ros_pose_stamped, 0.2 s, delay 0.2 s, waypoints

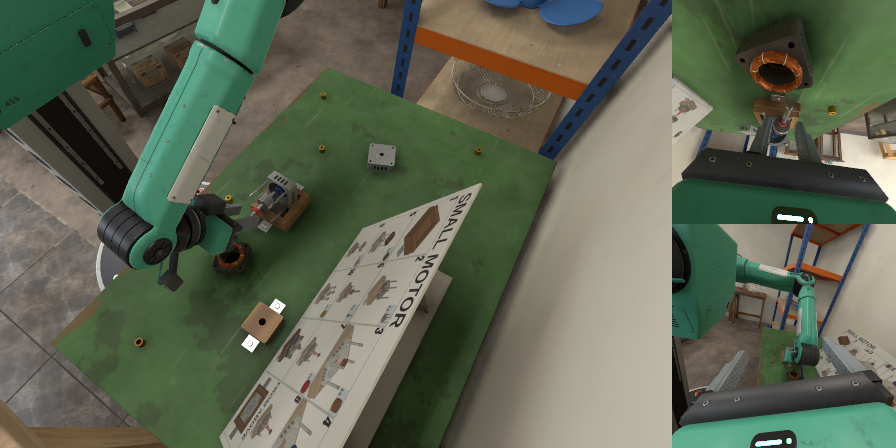R 323 -309 329, 14 99 -7, 90 -10 42, 110. L 470 15 64, 5 71 -71, -100 7 0, 34. Base. Camera 795 -177 617, -27 42 -87, 84 54 0
right_pose: {position: {x: 0.3233, y: -0.3094, z: 0.3291}, orientation: {x: -0.437, y: -0.586, z: -0.600, w: 0.325}}
right_gripper: {position: 0.1100}
left_pose: {position: {x: 0.4702, y: 0.0146, z: 0.0639}, orientation: {x: -0.630, y: 0.675, z: 0.261, w: 0.281}}
left_gripper: {position: 0.0335}
base: {forward: 0.0000, left: 0.0000, turn_left: 0.000}

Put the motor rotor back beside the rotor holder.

right_pose: {position: {x: 0.3235, y: -0.3098, z: 0.3289}, orientation: {x: -0.437, y: -0.586, z: -0.600, w: 0.324}}
left_pose: {position: {x: 0.4700, y: 0.0153, z: 0.0474}, orientation: {x: -0.634, y: 0.673, z: 0.261, w: 0.279}}
base: {forward: 0.0002, left: 0.0001, turn_left: 0.000}
